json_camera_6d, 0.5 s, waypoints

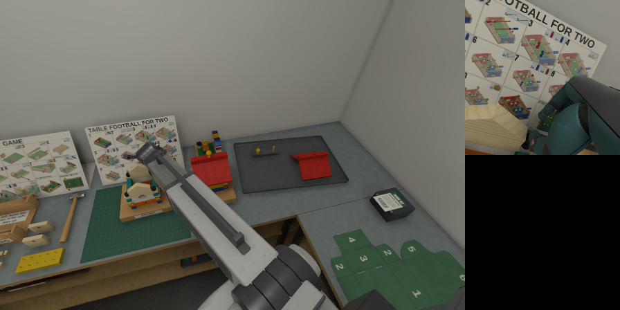R -365 40 1002, -21 65 73, -3 -75 66, 6, tips 16 31 119, 15 68 123, 6 36 87, -9 32 78, -19 32 70. Base. Head -36 46. Camera 912, 0 -69 -72
{"arm": {"position": [-0.365, 0.040, 1.002], "rotation": [-0.977, -0.123, -0.176, -0.025, -0.747, 0.664], "gripper": 0.006, "thumb": [0.016, 0.031, 0.119], "index": [0.015, 0.068, 0.123], "middle": [0.006, 0.036, 0.087], "ring": [-0.009, 0.032, 0.078], "little": [-0.019, 0.032, 0.070]}, "base": [0.000, 0.000, 0.000], "head": [-0.622, 0.808]}

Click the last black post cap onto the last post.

{"arm": {"position": [-0.368, 0.041, 0.991], "rotation": [-0.977, -0.123, -0.175, -0.022, -0.755, 0.656], "gripper": 0.015, "thumb": [0.014, 0.021, 0.125], "index": [0.015, 0.068, 0.123], "middle": [0.006, 0.036, 0.087], "ring": [-0.009, 0.031, 0.078], "little": [-0.018, 0.033, 0.071]}, "base": [0.000, 0.000, 0.000], "head": [-0.620, 0.809]}
